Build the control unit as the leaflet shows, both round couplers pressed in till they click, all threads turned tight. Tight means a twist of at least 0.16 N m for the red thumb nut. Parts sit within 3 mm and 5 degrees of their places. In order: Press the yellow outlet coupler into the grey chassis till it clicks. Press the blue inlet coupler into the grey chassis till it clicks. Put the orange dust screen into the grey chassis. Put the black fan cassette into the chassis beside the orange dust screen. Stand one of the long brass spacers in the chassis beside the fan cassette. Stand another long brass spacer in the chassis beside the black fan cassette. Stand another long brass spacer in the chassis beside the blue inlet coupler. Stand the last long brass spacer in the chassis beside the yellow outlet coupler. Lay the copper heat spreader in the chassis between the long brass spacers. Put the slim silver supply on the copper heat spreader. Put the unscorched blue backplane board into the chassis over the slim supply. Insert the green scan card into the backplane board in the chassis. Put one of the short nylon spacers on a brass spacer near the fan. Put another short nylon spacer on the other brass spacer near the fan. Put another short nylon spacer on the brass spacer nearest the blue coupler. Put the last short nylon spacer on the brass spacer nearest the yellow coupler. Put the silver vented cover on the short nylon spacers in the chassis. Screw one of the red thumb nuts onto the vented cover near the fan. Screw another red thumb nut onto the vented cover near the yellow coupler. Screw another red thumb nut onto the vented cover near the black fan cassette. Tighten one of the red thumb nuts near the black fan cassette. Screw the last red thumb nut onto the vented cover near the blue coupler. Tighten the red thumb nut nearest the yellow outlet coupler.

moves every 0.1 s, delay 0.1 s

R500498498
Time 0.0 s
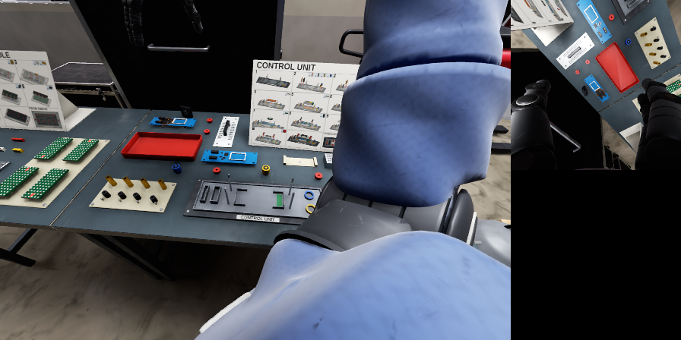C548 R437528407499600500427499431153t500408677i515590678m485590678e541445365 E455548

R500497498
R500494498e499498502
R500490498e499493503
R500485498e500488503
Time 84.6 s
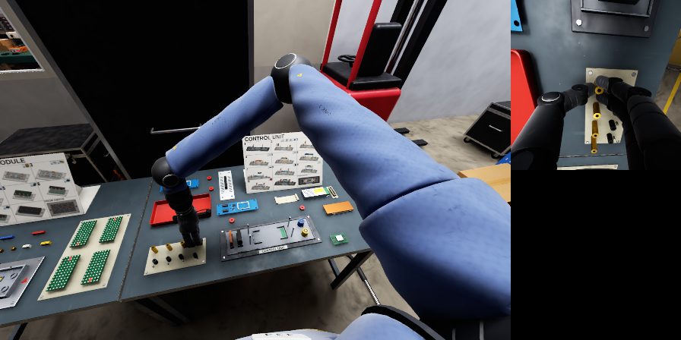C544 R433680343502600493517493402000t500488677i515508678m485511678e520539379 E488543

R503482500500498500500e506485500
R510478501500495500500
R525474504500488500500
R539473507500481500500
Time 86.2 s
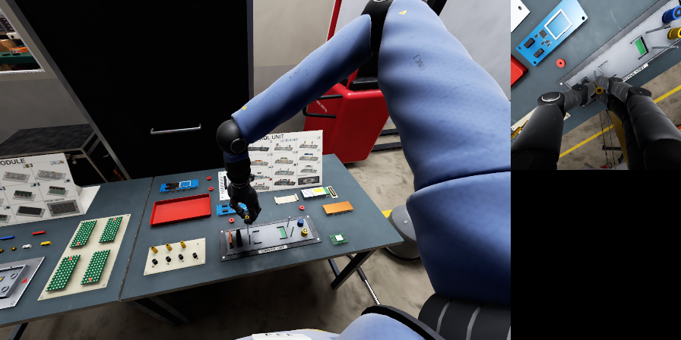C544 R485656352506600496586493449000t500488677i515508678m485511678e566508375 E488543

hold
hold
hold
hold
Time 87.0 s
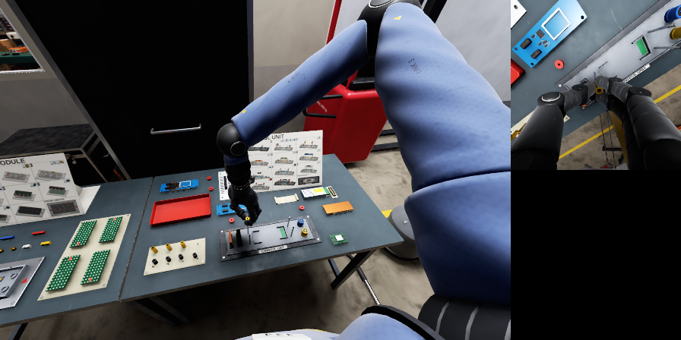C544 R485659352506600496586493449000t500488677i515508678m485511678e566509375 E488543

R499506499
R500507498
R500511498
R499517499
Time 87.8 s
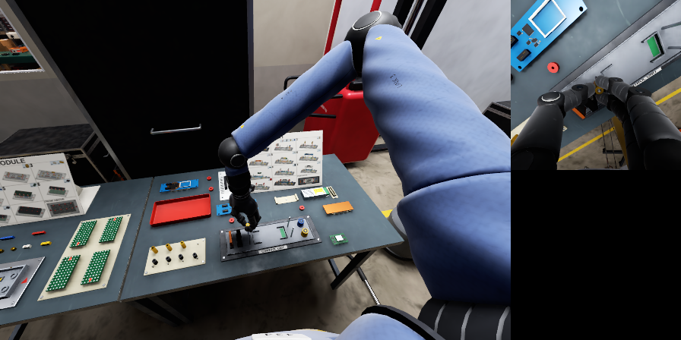C544 R485671352506600496586493449000t500488677i515508678m485511678e563518378 E488543

R500518499e508530505
R500515499
R499509499
R499506498
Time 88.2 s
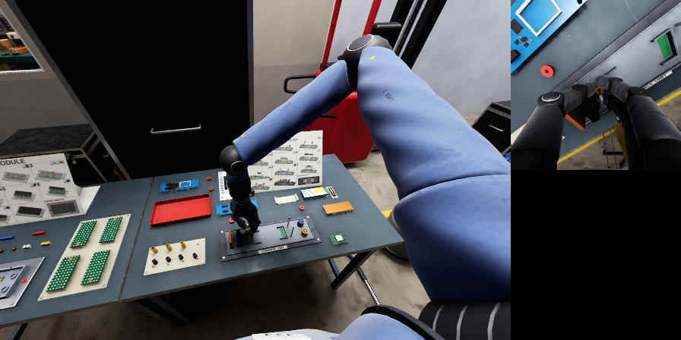C544 R485678352506600496586493449000t500488677i515508678m485511678e564529380 E488543

hold
hold
hold
hold
hold
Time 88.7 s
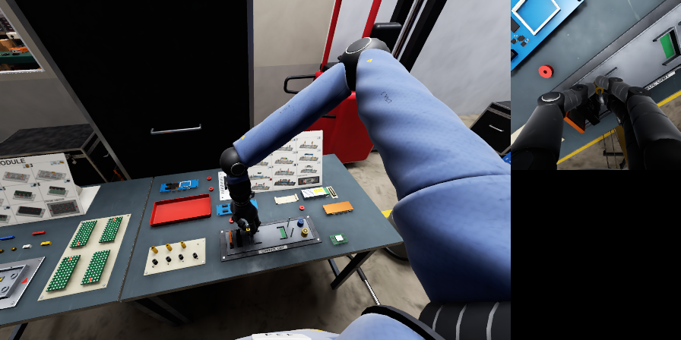C544 R485679352506600497586493449000t500488677i515508678m485511678e564530380 E488543

Rt500504498i500498499m500497499
Rt500500499i500502499m500501499
Rt500495500i500507500m500504500
Rt500494500i500508500m500505500
Ri500507501m500505501
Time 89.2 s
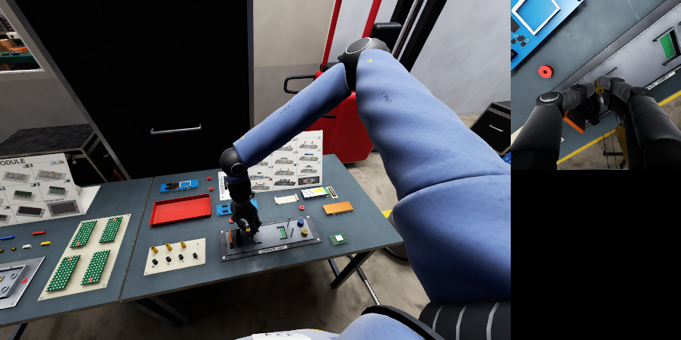C544 R485680352506600497586493449005t500486676i515512678m485513678e564531380 E488543

hold
Ri500501500m500501500
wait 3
R499492499
R499483499
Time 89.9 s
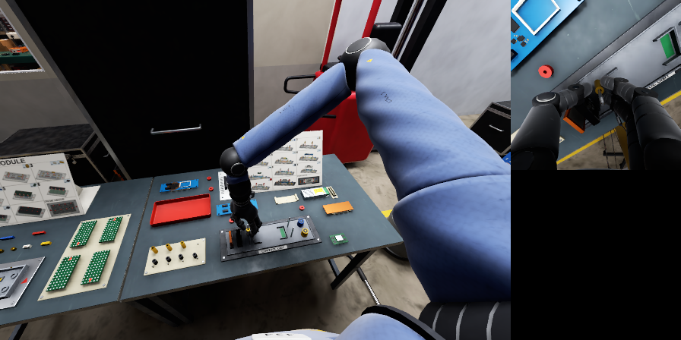C544 R485680352506600497586493449012t500482676i515517678m485517678e564530380 E488543

R499474499
R499469499
R498467498
R495467497500499499500t500497500i500503500m500503500e503475495
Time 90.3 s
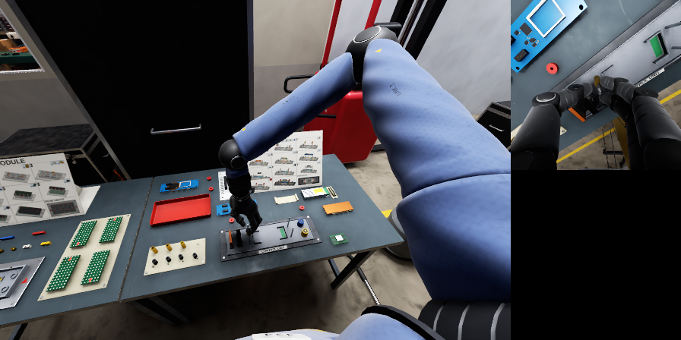C544 R485670352506600497586493449012t500482676i515517678m485517678e566524379 E488543

R479470495500498499500e483478496
R459476491500497499500e463483499
R445490488500496499500e447496502
R438500487500496500500e441505502
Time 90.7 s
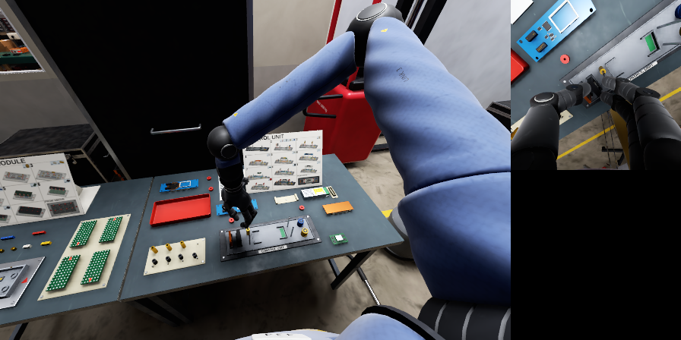C544 R476658351506600497587493451017t500480676i515519678m485519678e558514378 E488543

R436507485500495500500e437511500
R437508485500495500500e439514498
R438508485500495501500e442514495
R438508486500495501500e443513492
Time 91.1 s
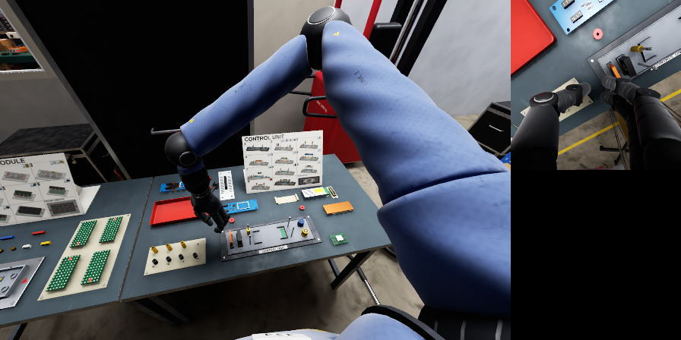C544 R451660346508600497590492457018t500479676i515520678m485520678e532518378 E488543

R442508487501496501500e447511490
R447510488501496501500
R459513490500497501500
R471516493500498501500
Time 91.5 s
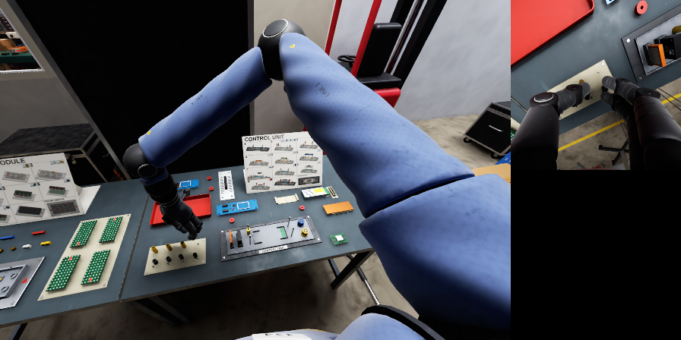C544 R427664341507600498593492463018t500479676i515520678m485520678e508522374 E488543

R485514496
R494511498
hold
R500501499
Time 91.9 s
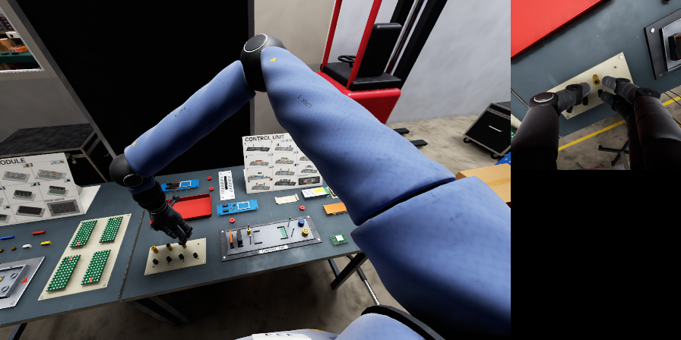C544 R419671340507600498593493465018t500479676i515520678m485520678e501528373 E488543

hold
hold
hold
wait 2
R501499499
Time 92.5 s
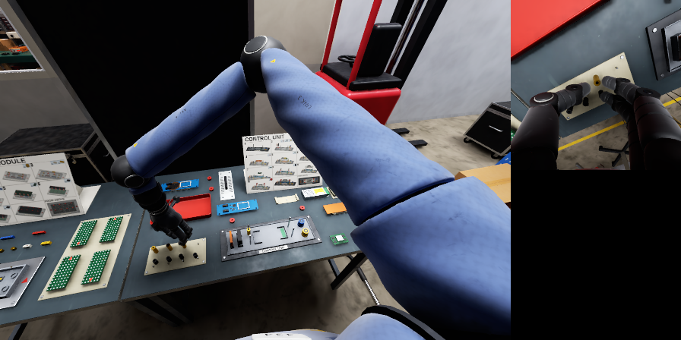C544 R419671340506600498593493465018t500479676i515520678m485520678e501528373 E488543

hold
hold
hold
R499506498
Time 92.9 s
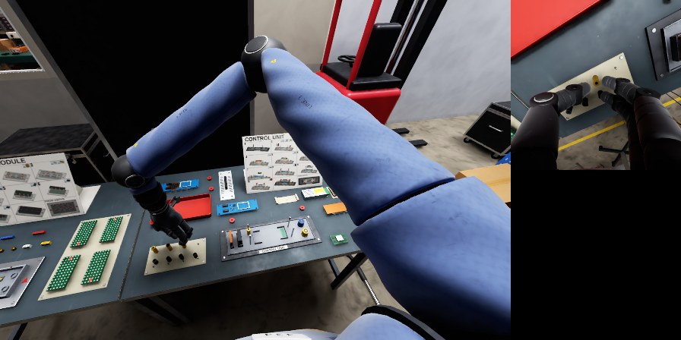C544 R419671340506600498593493465018t500479676i515520678m485520678e501528373 E488543

R498514497
R499518497
R499518499
R500515500
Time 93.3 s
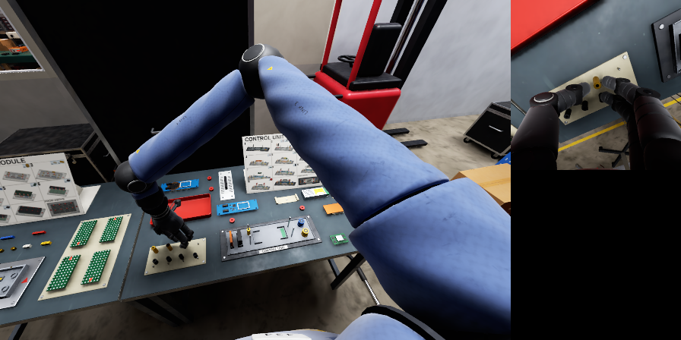C544 R419677339507600498593493465018t500479676i515520678m485520678e500532373 E488543

R500511499
R500505498
hold
hold
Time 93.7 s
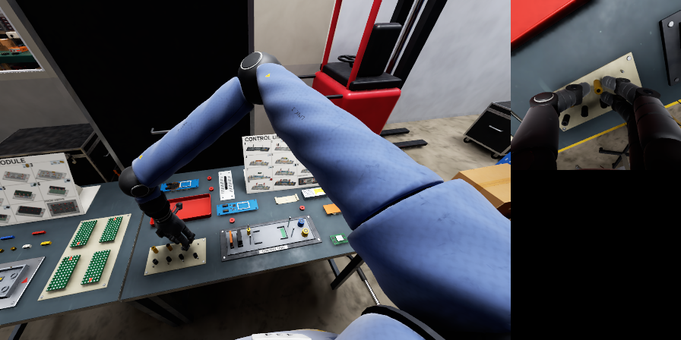C544 R419681339507600498593493465018t500479676i515520678m485520678e499536373 E488543

Rt500504500i500496500m500496500
Ri500495500m500495500
Rt500504500i500495500m500495500
Rt500504500i500495500m500495500
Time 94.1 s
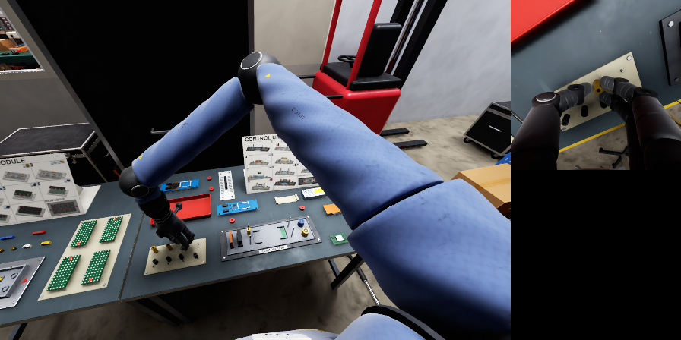C544 R419681339506600498593493465011t500483676i515516678m485516678e499536373 E488543

Rt500504500i500495500m500495500
Rt500504500i500495500m500495500
Rt500504500i500495500m500494500
Rt500501499i500499499m500498499
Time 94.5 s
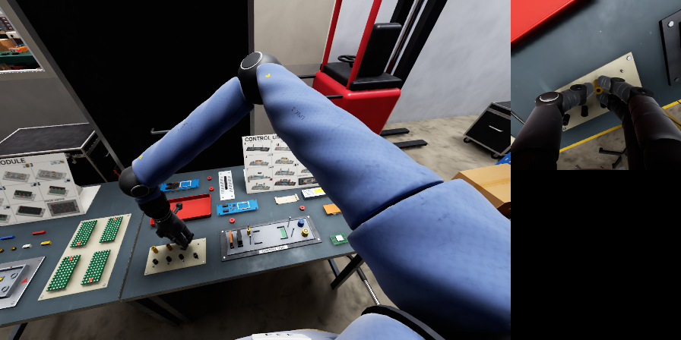C544 R419681339506600498593493465003t500486677i515511679m485511679e499536373 E488543

Rt500504498i500497498m500497498
Rm500498498
Rt500505498i500496498
hold
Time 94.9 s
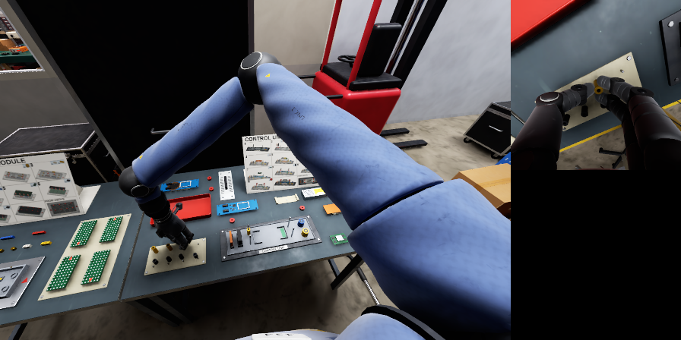C544 R419681339506600498593493465000t500487676i515511678m485509677e499536373 E488543

Rt500504499i500496499m500499500
Rt500503499i500497499
hold
Rt500502499i500496499
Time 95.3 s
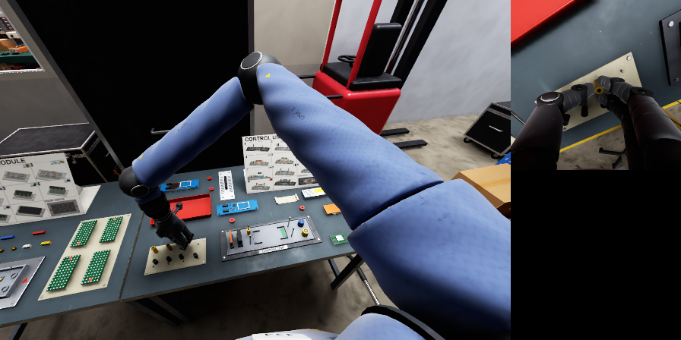C544 R419681339506600498593493465000t500488676i515511678m485509678e499536373 E488543

R499494499
R500488499500499500500
R505482499500497500500e504483499
R512478499500494499500e510479501
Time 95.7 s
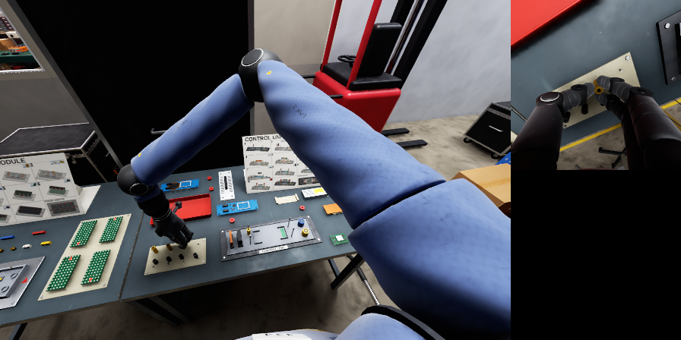C544 R419678339506600498594493466000t500487676i515511678m485509678e499535373 E488543

R528476499500486499500e522474504
R544476500500478500500e534470506
R556477500500472500500t500504499e541467506
R560479499499470499500i500496498e543469505
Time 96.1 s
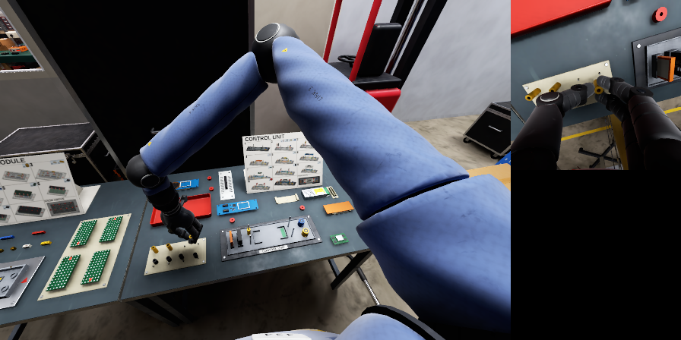C544 R433669339507600500599493489000t500487676i515511678m485509678e508523374 E488543

R561480499499469499500t500505498i500495498e547470504
R560479499499469499500m500498499e549471502
R560479499500469499500e551471500
R559480499500470499500m500497499e553474498
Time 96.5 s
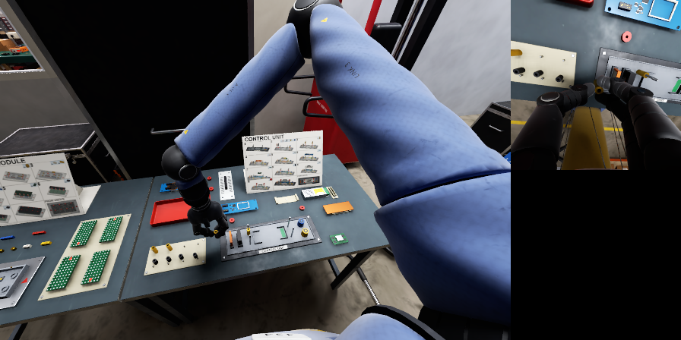C544 R458660339506600503594493533000t500488676i515511678m485509678e527510375 E488543

R556482499499472499500e553478496
R549485499499474499500
R541493500500478499500
R531502499500484499500
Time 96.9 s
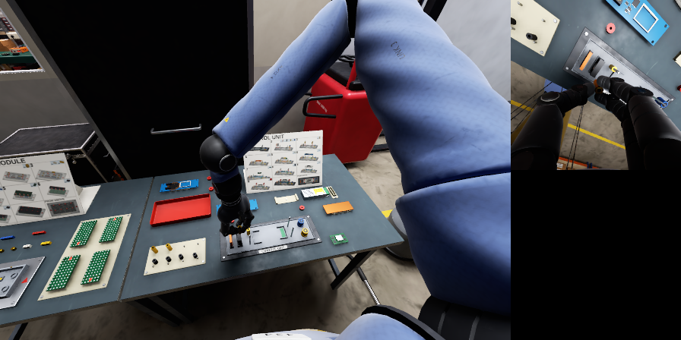C544 R480654339504600505573493568000t500488676i515511678m485508677e548499373 E488543

R518507499500491498500
R507508499500496499500t500503499i500496499
Ri500497499m500499500
R499501499500500499500
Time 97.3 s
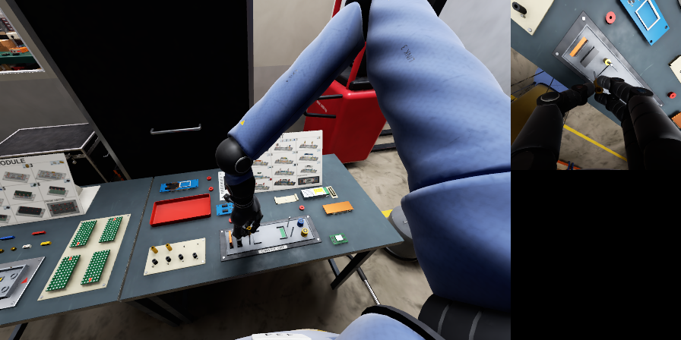C544 R487657339504600506565493576000t500488676i515511678m485508678e556501373 E488543

hold
hold
R500503498
R500507498e506517506
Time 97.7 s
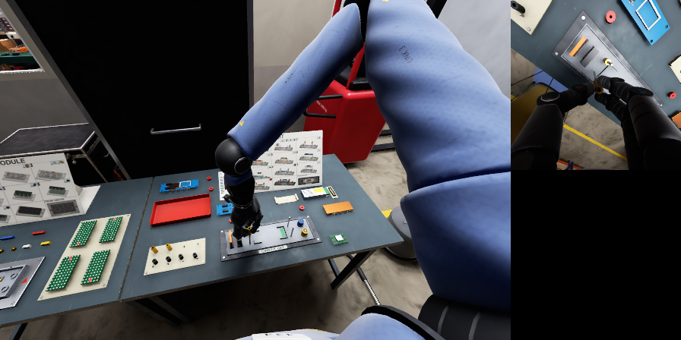C544 R487657339505600506565492576000t500488676i515511678m485509678e555501374 E488543

R499509499e509523508
R499508499501500500500e511523508
R499509498e505519506
R499512498e501516505
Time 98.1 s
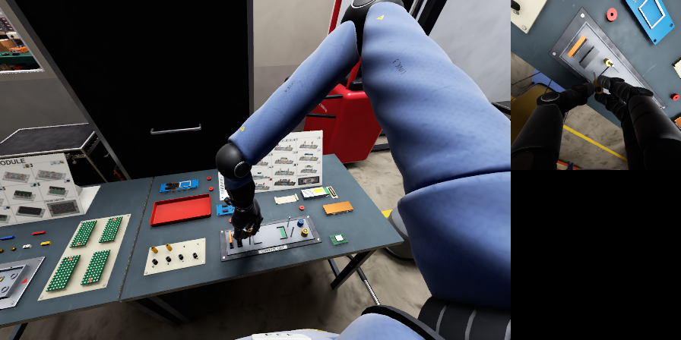C544 R487661339505600506565492576000t500488676i515511678m485509678e557509376 E488543

R499517499e498517505
R499521499e499521506
R499523499e499522506
R499523499e500524506
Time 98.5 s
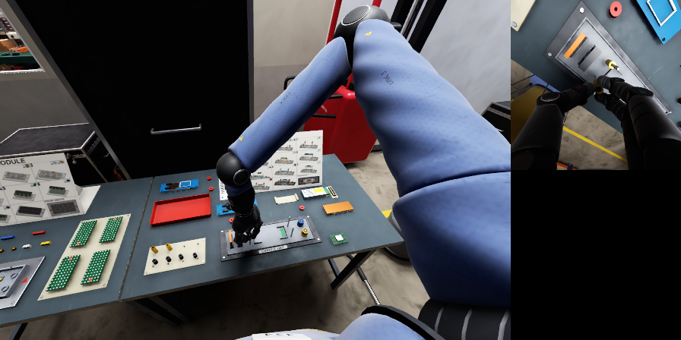C544 R487669339505600506565492576000t500488676i515511678m485509678e556516378 E488543

R500521499e509531507
R500518499e515537507
R500513499e513528505
R499508499e505515502
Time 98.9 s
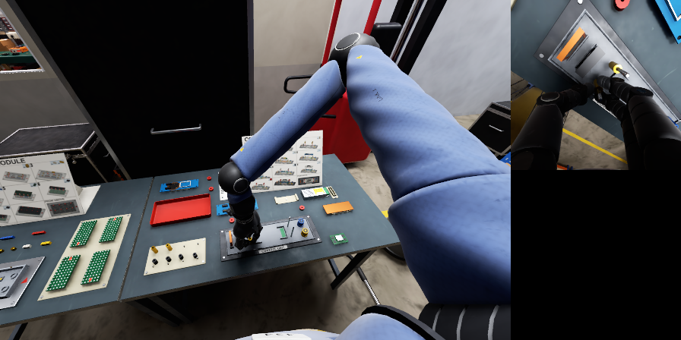C544 R487678339505600506565492576000t500488676i515511678m485508678e557528381 E488543

Re503504501
hold
hold
hold
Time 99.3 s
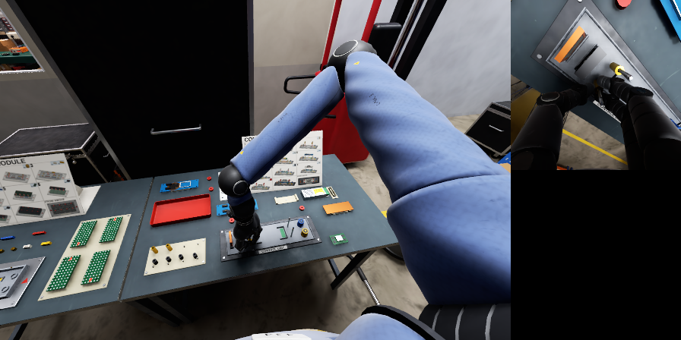C544 R487680339505600506565492576000t500488676i515511678m485508678e557532381 E488543

Rt500502499i500498499
Rt500501500i500499500
Rt500499500i500501500m500501500
Rt500498500i500502500m500503500
Rt500497500i500504500m500504500
